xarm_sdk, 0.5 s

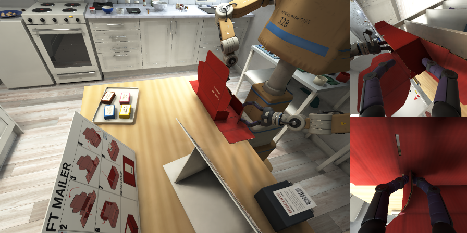R 392 -113 862, 38 -3 -92, 7 100 0, 0, tips 0 -6 144, 0 8 145. L 306 142 905, 37 -82 -44, 21 53 -82, 59, tips 0 38 146, 0 -38 146. Base. Camera 859 628 1465, -25 -67 -70, -96 28 6
right.set_servo_cartesian([391.6, -112.5, 862.3, -179.9, 22.4, 176.2])
right.set_gripper_position(0)
right.move_thumb(0.0, -5.8, 144.4)
right.move_index(0.0, 7.7, 145.3)
left.set_servo_cartesian([306.3, 142.4, 904.7, -118.1, 21.9, -166.7])
left.set_gripper_position(399)
left.move_thumb(0.0, 38.2, 145.7)
left.move_index(0.0, -37.6, 146.5)
base.move(0.0, 0.0, 0.0)

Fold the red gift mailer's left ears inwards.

right.set_servo_cartesian([391.8, -113.4, 858.0, -179.8, 22.2, 176.3])
right.set_gripper_position(4)
right.move_thumb(0.0, 8.8, 136.9)
right.move_index(0.0, -15.2, 133.1)
left.set_servo_cartesian([321.8, 80.0, 900.1, -118.4, 12.8, -184.5])
left.set_gripper_position(401)
left.move_thumb(0.0, 38.3, 146.7)
left.move_index(0.0, -37.8, 146.5)
base.move(0.1, 0.0, 0.0)
